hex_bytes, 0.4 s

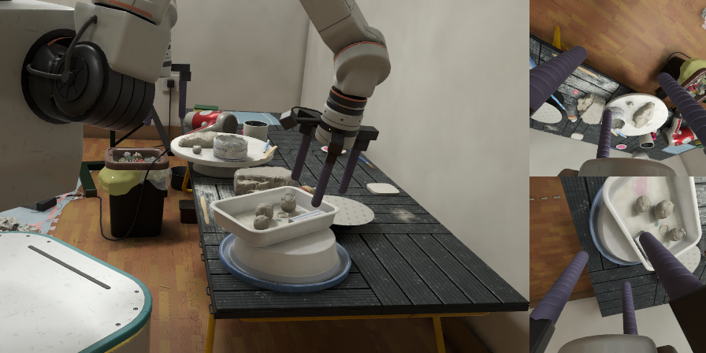R 128 343 954, -15 98 14, -78 -21 59, 87. L -232 326 1319, 1 100 0, -82 0 57, 116. Camera 529, 3 33 94, 100 -9 0

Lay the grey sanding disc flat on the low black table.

3976F787954379D8B3689852CA073F800800800000
